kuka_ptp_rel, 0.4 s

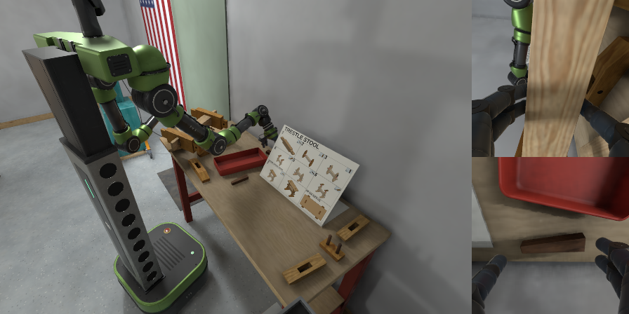R joints 4 33 69 -42 -94 -85, 695 -337 56, 20 -4 -98, 18 98 -1, 109, tips 0 -63 146, 12 63 147, -12 63 147. L joints 15 0 109 48 -104 -80, 487 102 144, 19 -98 -7, 1 8 -100, 50, tips 0 36 145, 12 -30 146, -12 -31 146. Torso joints 592. Base. Camera -333 -956 833, 61 54 -57, 65 -76 -2

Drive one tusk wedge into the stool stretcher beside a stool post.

R: PTP_REL {A1 -0.03, A2 1.12, A3 -6.17, A4 0.06, A5 3.78, A6 3.36}
R: GRIP(109.8)
R: SET_thumb({thumb_x 0.0, thumb_y -5.9, thumb_z -0.9})
R: SET_index({index_x 0.0, index_y 3.4, index_z -2.0})
R: SET_middle({middle_x 0.0, middle_y 3.9, middle_z -1.0})
L: GRIP(35.1)
